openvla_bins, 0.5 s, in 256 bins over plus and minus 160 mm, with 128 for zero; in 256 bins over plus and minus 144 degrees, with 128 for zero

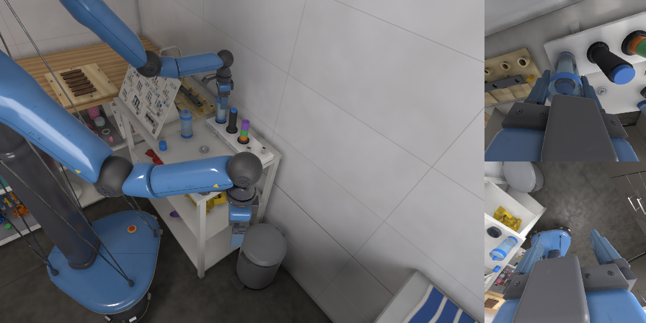R -18 170 758, -11 69 72, 4 73 -69, 94. L -97 -283 1359, -10 68 72, 22 72 -65, 57. Base. Camera 931, 11 -69 -72

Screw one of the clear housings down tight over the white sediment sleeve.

128 128 128 128 128 128 255 127 129 128 122 164 166 123 128 128 128
